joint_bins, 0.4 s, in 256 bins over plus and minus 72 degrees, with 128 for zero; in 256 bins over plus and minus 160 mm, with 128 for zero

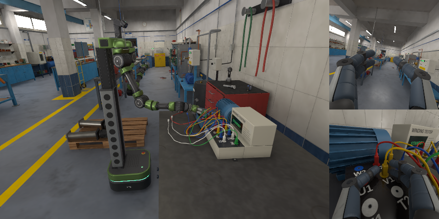R joints 29 19 76 65 -41 20, 746 -522 1038, 84 -53 -12, -51 -85 17, 22, tips 0 -19 145, 12 20 146, -12 20 146. L joints 70 -8 136 -141 18 -134, 205 691 1329, -18 89 42, 98 15 11, 40, tips 0 29 146, 12 -28 147, -12 -28 146. Torso joints 682. Base. Camera 336 -1722 1531, 5 94 -35, 100 -7 -3

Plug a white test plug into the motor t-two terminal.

128 128 128 128 128 128 81 128 128 128 128 128 128 128 129 128 128 128 128 128 128 128 81 128 128 128 128 128 128 128 128 128 128 128 128 128
